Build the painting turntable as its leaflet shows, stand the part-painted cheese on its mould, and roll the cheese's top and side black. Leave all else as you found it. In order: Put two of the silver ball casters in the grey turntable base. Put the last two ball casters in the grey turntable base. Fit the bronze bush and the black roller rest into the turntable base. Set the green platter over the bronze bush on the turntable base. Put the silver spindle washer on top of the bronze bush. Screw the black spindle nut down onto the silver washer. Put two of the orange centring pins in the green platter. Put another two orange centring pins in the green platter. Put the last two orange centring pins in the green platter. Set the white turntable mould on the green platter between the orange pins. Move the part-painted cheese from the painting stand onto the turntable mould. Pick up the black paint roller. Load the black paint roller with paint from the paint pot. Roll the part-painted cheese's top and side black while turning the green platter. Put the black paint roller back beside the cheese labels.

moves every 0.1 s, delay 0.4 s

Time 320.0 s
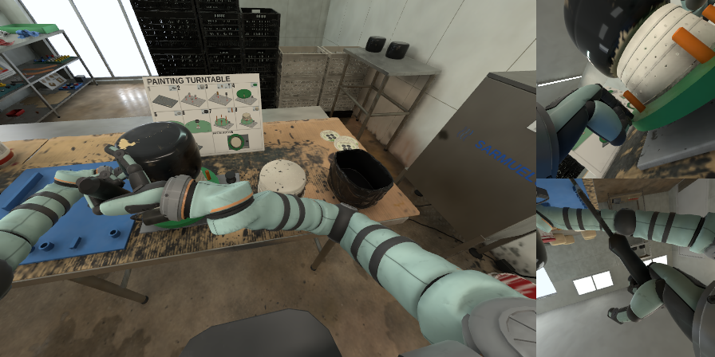C547 R441545297430454555432519430009t513512605i516535555m505533555e548595302 L412611353561570536440571464000t518463567i514457605m505464562e389579264 E489540

hold
R501493501499500500500
R500463507494500498500
R498431514489500497500
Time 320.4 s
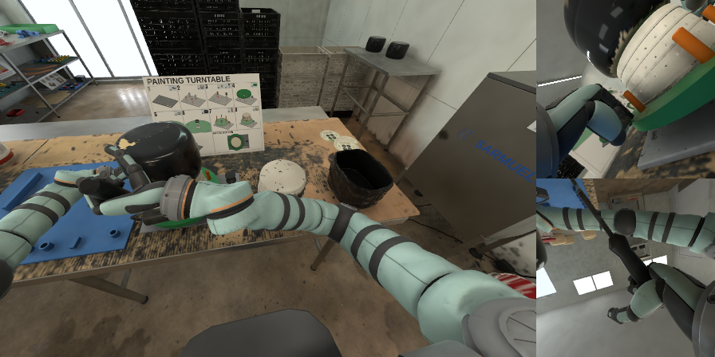C547 R441545297430454555432519430009t513512605i516535555m505533555e548595302 L412611353561570536440571464000t518463567i514457605m505464562e389579264 E489540

R498421522484502498500e476439524
R501426531480506500500e478446515
R508442545476511502500e487458509
R513459558472516505500e493471505
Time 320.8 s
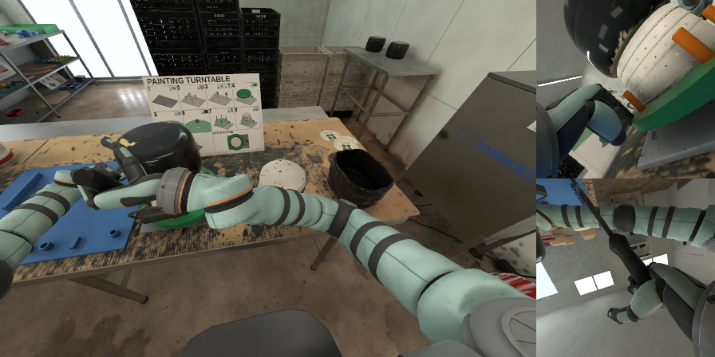C547 R440538298430457557432517429009t513512605i516535555m505533555e546590305 L412611353561570536439571464000t518463567i514457605m505464562e389579264 E489540

R514476564472519507500e498479504 L502503499
R513489563473521507500e495486501
R511503561474523508500e493492499
R509516557475525509500e494495499 Li500502498
